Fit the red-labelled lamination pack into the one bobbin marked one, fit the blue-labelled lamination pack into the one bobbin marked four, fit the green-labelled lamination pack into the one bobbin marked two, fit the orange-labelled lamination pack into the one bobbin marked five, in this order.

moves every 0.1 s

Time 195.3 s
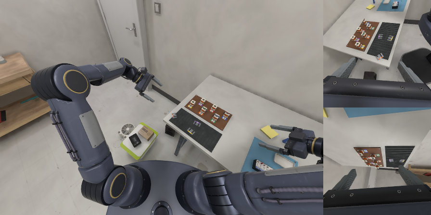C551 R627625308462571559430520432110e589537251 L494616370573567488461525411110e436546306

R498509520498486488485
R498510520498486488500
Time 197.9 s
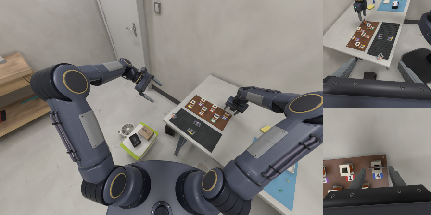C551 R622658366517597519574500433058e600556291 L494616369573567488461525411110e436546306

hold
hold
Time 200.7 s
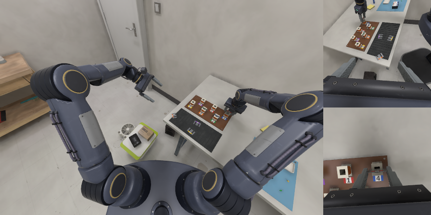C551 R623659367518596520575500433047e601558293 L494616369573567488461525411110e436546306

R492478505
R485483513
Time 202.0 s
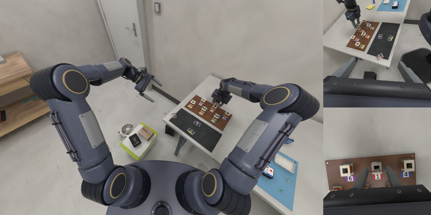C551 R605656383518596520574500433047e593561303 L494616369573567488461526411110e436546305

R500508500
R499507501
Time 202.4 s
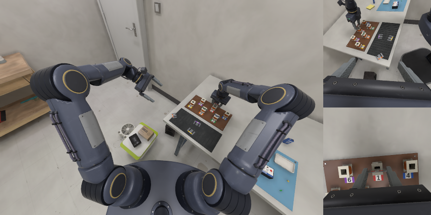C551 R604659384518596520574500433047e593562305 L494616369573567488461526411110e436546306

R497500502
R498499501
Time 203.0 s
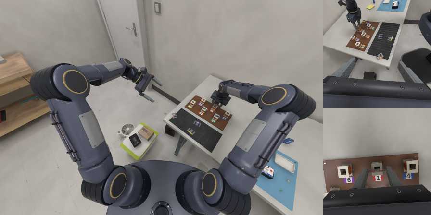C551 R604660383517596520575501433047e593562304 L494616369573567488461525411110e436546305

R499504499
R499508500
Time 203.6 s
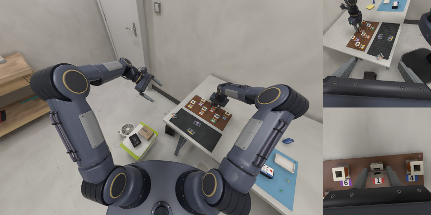C551 R604665384518596520574500433047e593564307 L494616369573567488461526411110e436546306

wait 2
R499501499500500500512
hold
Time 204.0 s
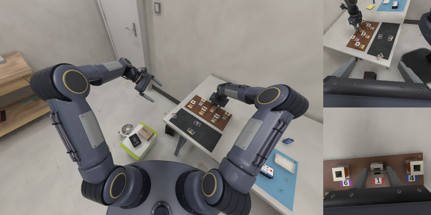C551 R604665384518596520574500433047e593564307 L494616369573567488461526411110e436546306

hold
hold
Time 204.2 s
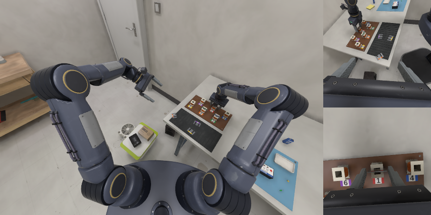C551 R604665384518596520574500433059e593564307 L494616369573567488461525411110e436546306

hold
hold
R500497499
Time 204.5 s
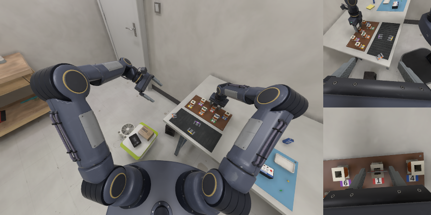C551 R604665384518596520574500433059e593564307 L494616369573567488461525411110e436546306

R500490499
R499483497
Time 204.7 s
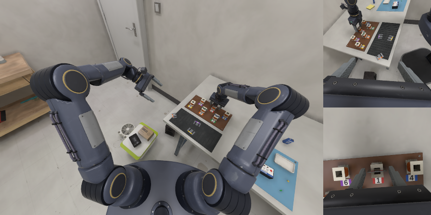C551 R604665384518596520574500433059e593564306 L494616369573567488461525411110e436546305

R497480485
R495481471
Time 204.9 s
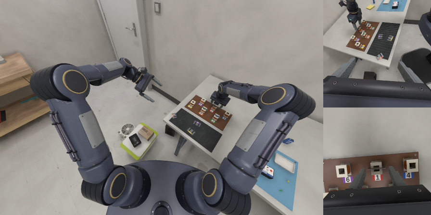C551 R604660381518596520574500433059e592560303 L494616369573567488461525411110e436546305

R493487459499500501500
R491495453e501478470
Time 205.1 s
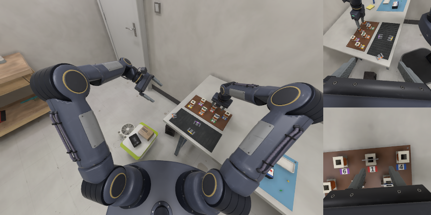C551 R602657372517597520575500433059e592554297 L494616369573567488461525411110e436546306

R493502462e501486478
R496505476
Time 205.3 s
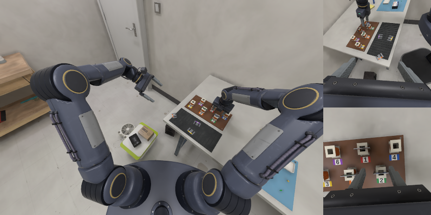C551 R601657364517597520575500433059e592551291 L494615370573567488461526411110e436546306

R498504487
hold
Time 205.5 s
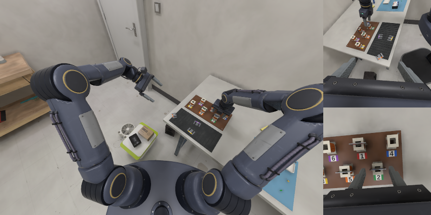C551 R600658361517597519574500433059e592550290 L494616370573567488461525411110e436546306

hold
hold
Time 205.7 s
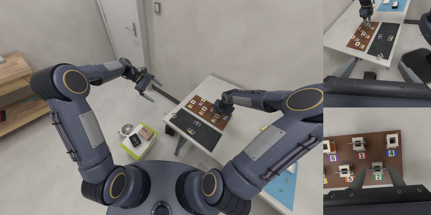C551 R600658361517597519574500433059e592550290 L494616370573567488461525411110e436546306

R500507499
R500514499
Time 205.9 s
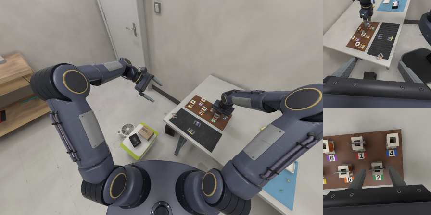C551 R600660361517597519574500433059e592550291 L494616370573567488461526411110e436546306

R500515500
R500512499
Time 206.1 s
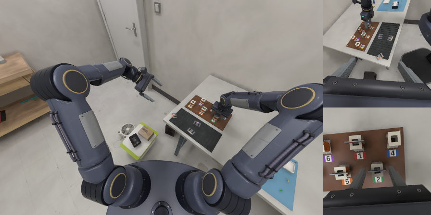C551 R601664361517597519574500433059e592552293 L494616369573567488461525411110e436546306

R500506499
hold
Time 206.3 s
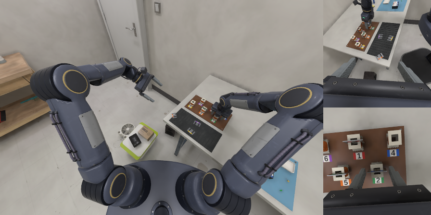C551 R601665361517597519574500433059e593553294 L494616369573567488461526411110e436546306

hold
R499499499500500500478
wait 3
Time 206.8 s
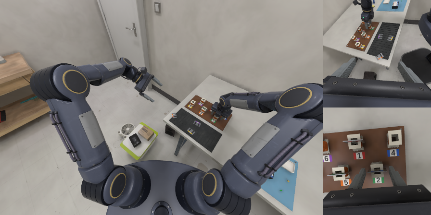C551 R600665361517597519574500433059e593553294 L494616369573567488461526411110e436546306

hold
hold
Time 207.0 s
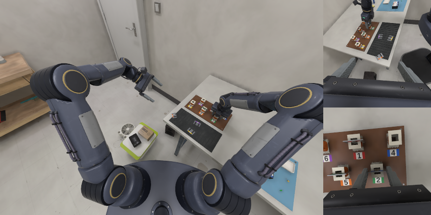C551 R600665361517597519574500433047e593553294 L494616369573567488461526411110e436546306

hold
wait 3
R500494499
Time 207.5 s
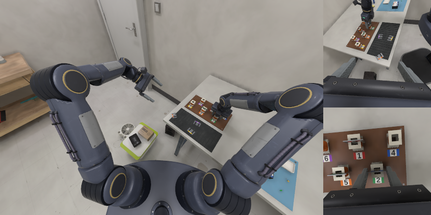C551 R600665361517597519574500433047e593553294 L494616369573567488461525411110e436546306

R500488499
R500481499
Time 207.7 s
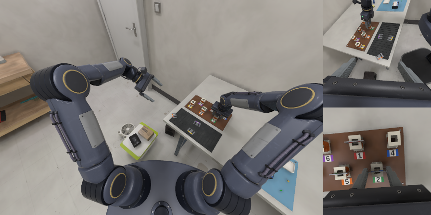C551 R601662361517597519574500433047e592552292 L494616369573567488461525411110e436546306

R502478500
R514478503
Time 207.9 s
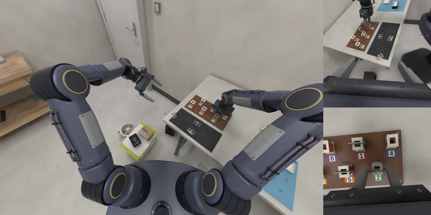C551 R601658361517597519574500433047e592550290 L494616369573567488461526411110e436546306

R528483507
R540490511
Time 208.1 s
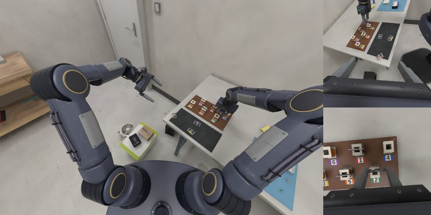C551 R607654363517597519574500433047e594550288 L494615370573567488461526411110e436546306

R546499512
R536506510
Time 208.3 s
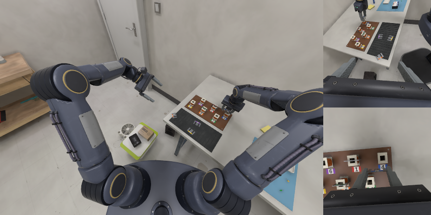C551 R617653366516597519574500433047e597553290 L494616370573567488461526411110e436546306

R520509505
R508506502
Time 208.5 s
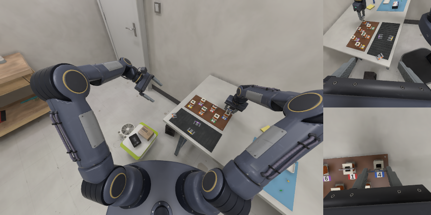C551 R622656367516597519575500433047e599556291 L494616369573567488461525411110e436546306

hold
R500499499
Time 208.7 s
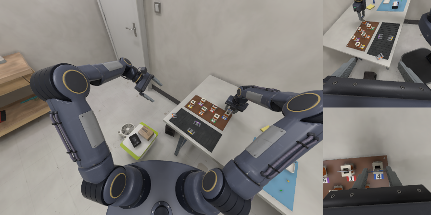C551 R623656367517597519574500433047e600556292 L494616369573567488461526411110e436546306

hold
R499500499
R499503499
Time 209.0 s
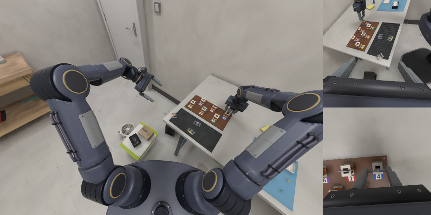C551 R623656367517597519574500433047e600556292 L494616369573567488461526411110e436546306

R499507499
R500506498
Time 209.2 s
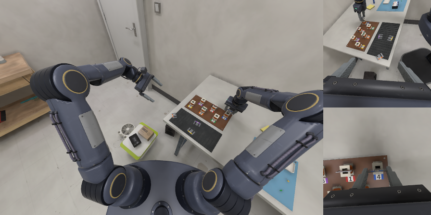C551 R623658367517597519574500433047e600557292 L494616369573567488461526411110e436546306

R501502497
R502501497
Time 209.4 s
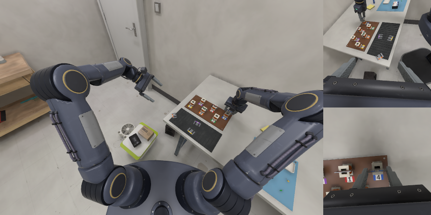C551 R623659367517597519574500433047e600557292 L494616369573567488461525411110e436546306

R503501497
R501500498
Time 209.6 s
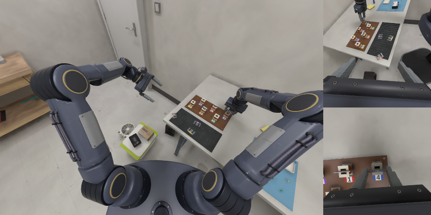C551 R623659367516597519575501433047e600557292 L494616369573567488461525411110e436546306

R499500499
R497500501
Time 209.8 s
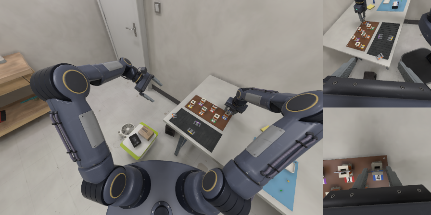C551 R623659367517597519574500433047e600557292 L494616369573567488461525411110e436546306

R497500502
R498501501
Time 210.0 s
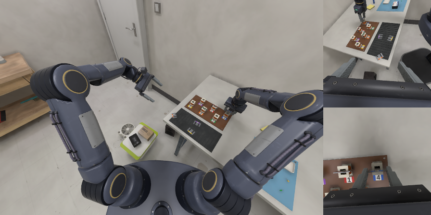C551 R622660367517597518574499433047e600557293 L494615369573567488461526411110e436546306

R500504499e505504500
R500508499
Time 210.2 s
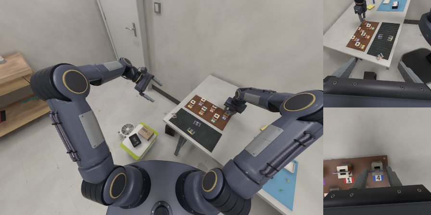C551 R623661367517597519574500433047e601558293 L494616370573567488461526411110e436546306

R500511499
R500509499
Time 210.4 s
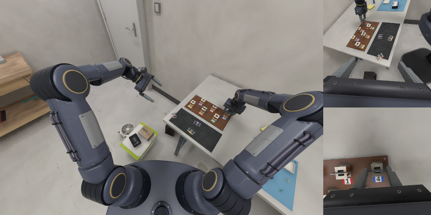C551 R623663367517597519574500433047e601559294 L494616370573567488461525411110e436546306

R500506499
R499503499
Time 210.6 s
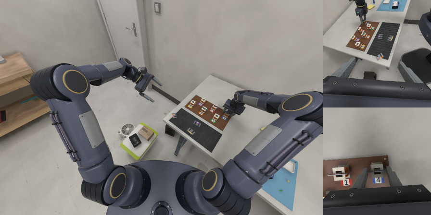C551 R623665367517597519574500433047e601560294 L494616369573567488461525411110e436546306

hold
hold
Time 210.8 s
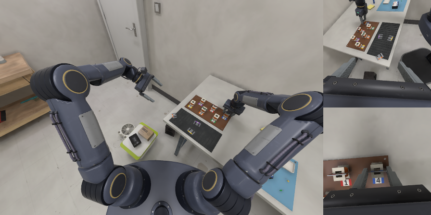C551 R623665367517597519574500433047e601560295 L494616369573567488461526411110e436546306

R499501499500500500512
hold
hold
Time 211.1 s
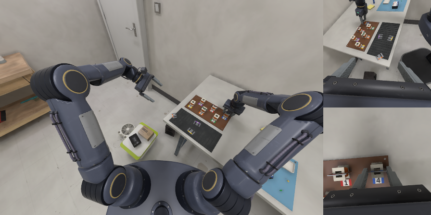C551 R623665367517597519574500433048e601560295 L494616370573567488461526411110e436546306

hold
hold
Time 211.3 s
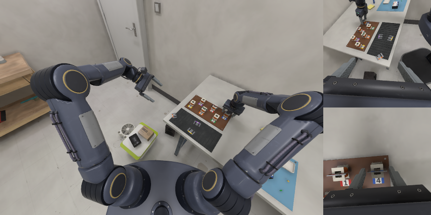C551 R623665367517597519574500433059e601560295 L494616369573567488461525411110e436546306

hold
R499494499
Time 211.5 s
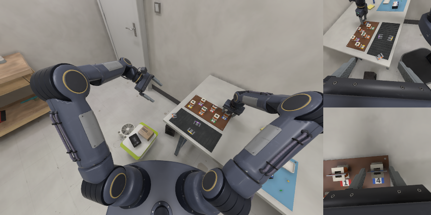C551 R623665367517597519574500433059e601560295 L494616369573567488461525411110e436546306

R499486499
R493481501
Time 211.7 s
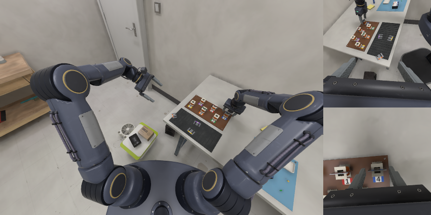C551 R622662367517597519574500433059e601559294 L494616369573567488461525411110e436546306

R483481504
R469486507
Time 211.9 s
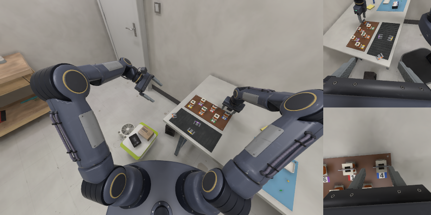C551 R618658368517597519574500433059e599557293 L494616369573567488461525411110e436546306

R458490510
R451494512
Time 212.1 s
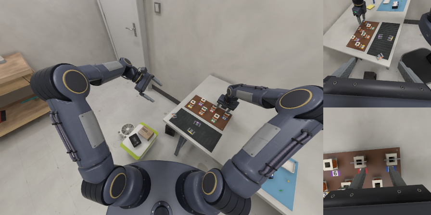C551 R610657370517597519574500433059e595555295 L494616369573567488461525411110e436546306

R450498512
R452499512e483501515
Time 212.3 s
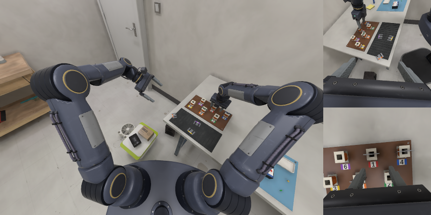C551 R597656374517597519574500433059e591554297 L494616369573567488461525411110e436546306

R454500512e484502515
R462502509e485503514
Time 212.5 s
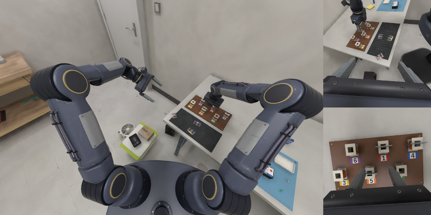C551 R587657376517597519574500433059e587554301 L494616369573567488461525411110e436546306

R475504506e489503511
R486504503e494503508
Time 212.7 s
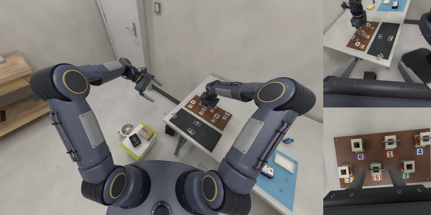C551 R583658377517597519574500433059e584555303 L494616369573567488461525411110e437546305

R495501501e498502504
R499500499e500501501
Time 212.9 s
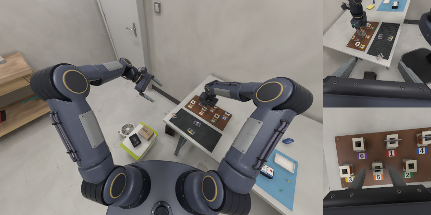C551 R582658378517597519574500433059e584555304 L494616369573567488461526411110e436546306

Re500501501
hold
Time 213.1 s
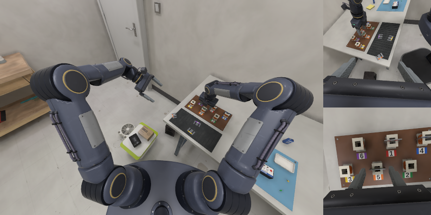C551 R582658378517597519574500433059e584555304 L494616369573567488461526411110e436546306

R500504499
R500511499
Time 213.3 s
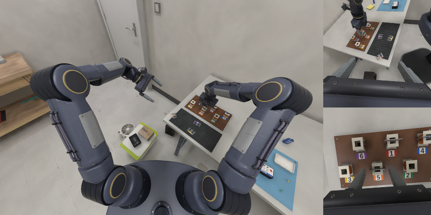C551 R582660378517597519574500433059e584555304 L494616369573567488461526411110e436546306

R500515499
R500514499501500499500
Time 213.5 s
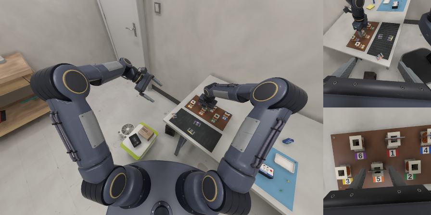C551 R582663378517597519574500433059e584557306 L494616369573567488461525411110e436546306

R500509499
hold
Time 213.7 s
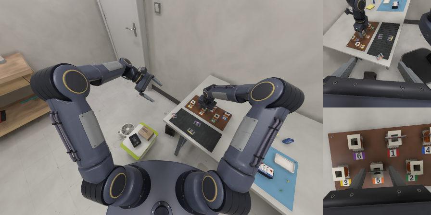C551 R582665377518596520574500433059e583558307 L494616369573567488461525411110e436546306

hold
R500499499500500500478
hold
